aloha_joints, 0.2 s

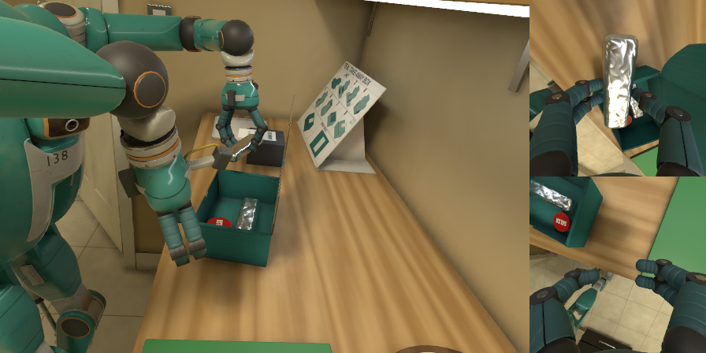R joints 102 87 -89 121 -76 61 -62, 428 -232 152, 18 25 -95, 42 -89 -16, 45, tips 0 -32 130, 12 30 131, -12 30 130. L joints 86 58 -61 106 -94 91 42, 477 152 140, 15 -3 -99, 90 -41 15, 38, tips 0 28 145, 12 -27 147, -12 -27 146. Torso joints 478. Base. Camera 516 -632 466, 2 89 -46, 99 3 11
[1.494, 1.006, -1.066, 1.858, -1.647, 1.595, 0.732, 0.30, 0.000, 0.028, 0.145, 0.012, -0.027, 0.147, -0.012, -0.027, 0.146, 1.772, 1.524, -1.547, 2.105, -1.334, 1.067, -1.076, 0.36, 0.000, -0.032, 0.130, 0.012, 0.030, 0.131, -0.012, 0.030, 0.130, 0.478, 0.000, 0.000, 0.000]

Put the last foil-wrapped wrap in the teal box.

[1.542, 0.861, -1.093, 1.794, -1.699, 1.610, 0.960, 0.18, 0.000, 0.022, 0.144, 0.012, -0.022, 0.145, -0.012, -0.023, 0.145, 1.771, 1.524, -1.547, 2.105, -1.333, 1.065, -1.077, 0.36, 0.000, -0.032, 0.130, 0.012, 0.031, 0.131, -0.012, 0.030, 0.131, 0.478, 0.000, 0.000, 0.000]
